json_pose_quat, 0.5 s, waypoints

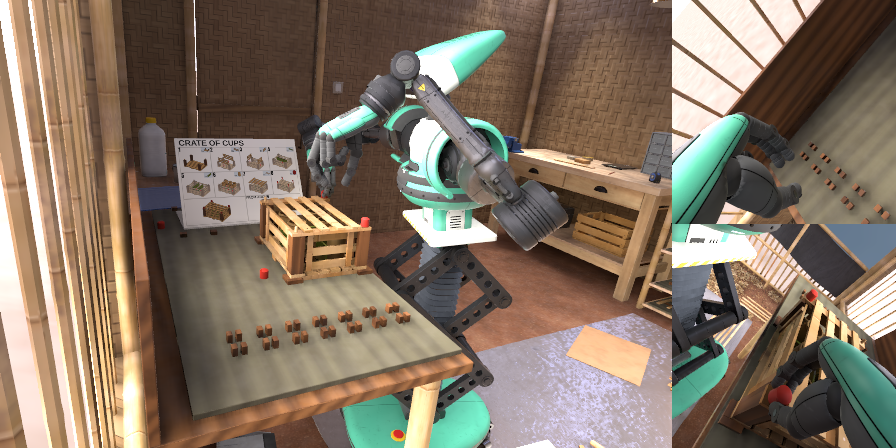R 332 -138 162, -3 3 -100, -29 96 4, 14, tips 15 33 124, 24 61 125, 5 62 124, -10 42 56, -22 42 51. L 388 407 333, 0 0 -100, -100 1 0, 25, tips 15 -27 125, 23 -67 125, 7 -66 126, -10 -40 66, -21 -39 59. Base. Camera 507 1180 512, -15 -93 -32, -99 14 8
{"right": {"position": [0.332, -0.138, 0.162], "rotation": [0.010, 0.148, -0.989, -0.017], "gripper": 0.014, "thumb": [0.015, 0.033, 0.124], "index": [0.024, 0.061, 0.125], "middle": [0.005, 0.062, 0.124], "ring": [-0.010, 0.042, 0.056], "little": [-0.022, 0.042, 0.051]}, "left": {"position": [0.388, 0.407, 0.333], "rotation": [0.001, -0.705, 0.709, 0.003], "gripper": 0.025, "thumb": [0.015, -0.027, 0.125], "index": [0.023, -0.067, 0.125], "middle": [0.007, -0.066, 0.126], "ring": [-0.010, -0.040, 0.066], "little": [-0.021, -0.039, 0.059]}, "base": [0.000, 0.000, 0.000]}

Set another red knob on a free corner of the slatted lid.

{"right": {"position": [0.332, -0.138, 0.171], "gripper": 0.025, "thumb": [0.015, 0.026, 0.124], "index": [0.024, 0.068, 0.125], "middle": [0.005, 0.069, 0.125], "ring": [-0.011, 0.042, 0.057], "little": [-0.022, 0.041, 0.053]}, "left": {"gripper": 0.024}}
